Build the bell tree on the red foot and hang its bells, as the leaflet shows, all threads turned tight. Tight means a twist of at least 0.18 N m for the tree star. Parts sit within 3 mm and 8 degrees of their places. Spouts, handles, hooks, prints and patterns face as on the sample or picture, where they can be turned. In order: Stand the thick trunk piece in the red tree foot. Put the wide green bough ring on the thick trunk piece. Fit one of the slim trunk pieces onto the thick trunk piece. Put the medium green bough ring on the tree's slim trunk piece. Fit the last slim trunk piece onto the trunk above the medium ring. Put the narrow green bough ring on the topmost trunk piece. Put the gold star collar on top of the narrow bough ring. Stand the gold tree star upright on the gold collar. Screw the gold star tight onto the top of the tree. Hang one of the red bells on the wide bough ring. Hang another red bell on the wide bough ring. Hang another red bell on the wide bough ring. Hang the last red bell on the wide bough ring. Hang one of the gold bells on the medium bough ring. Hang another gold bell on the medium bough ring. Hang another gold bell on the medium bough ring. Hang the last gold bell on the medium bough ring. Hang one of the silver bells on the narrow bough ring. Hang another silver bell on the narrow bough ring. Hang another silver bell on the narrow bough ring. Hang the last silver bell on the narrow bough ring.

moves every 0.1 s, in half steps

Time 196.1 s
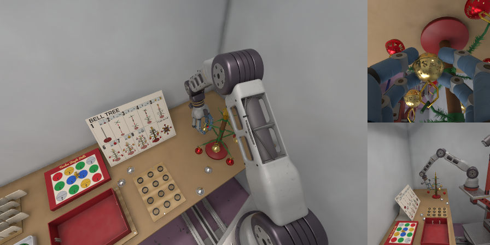C551 R527695395526591468577501564024t519480646i518520646m482519646r482481646e533572351

Rt500497500i500503500m500503500r500497500
hold
Rm500503500r500497500
Rt499499501i500501501m500503501r500498501
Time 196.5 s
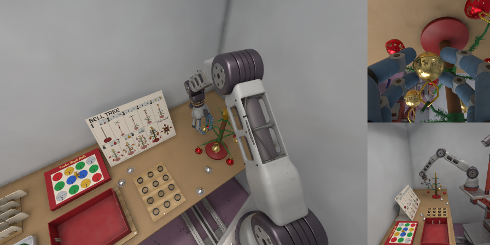C551 R527695395526591468577501564029t519477646i518523646m482522646r482478646e533572351

Rt499499501i500502501r500498501
hold
Rt500499500m500501500r500499500
hold
R499498502t500498500i500501500m500502500r500499500
R494484506t500495500i500505500m500505500r500495500
